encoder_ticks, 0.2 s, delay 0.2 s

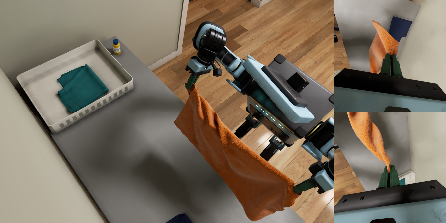R joints 168 39 -90 76 106 -109 -49, 504 -270 543, 43 0 -90, 90 0 43, 4. L joints 157 40 -72 76 -77 112 -47, 505 264 540, 42 -18 -89, 91 0 42, 5. Torso joints 387. Base. Camera 1030 133 1367, -38 -37 -84, -76 65 6
3961,2488,1028,2918,3252,805,1485,4,3836,2508,1227,2918,1174,3318,1510,5,387,0,0,2048

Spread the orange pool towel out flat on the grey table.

3961,2489,1028,2919,3252,805,1484,6,3837,2508,1228,2919,1173,3318,1509,0,387,3,-36,2048
